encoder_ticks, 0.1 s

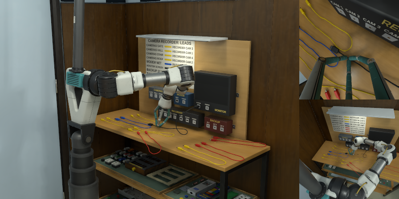R joints 101 30 -117 83 -65 53 -52, 585 7 13, -1 35 -94, 6 -94 -35, 4, tips 0 -14 199, 5 2 200, -5 2 200. Torso joints 290. Base. Camera -1025 -1635 717, 66 71 -23, 73 -68 -1
3201,2392,719,2996,1313,2652,1460,4,0,-14,199,5,2,200,-5,2,200,290,0,0,2048

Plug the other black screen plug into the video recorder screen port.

3198,2435,717,3011,1308,2660,1434,7,0,-14,199,2,6,201,-2,8,200,290,0,0,2048
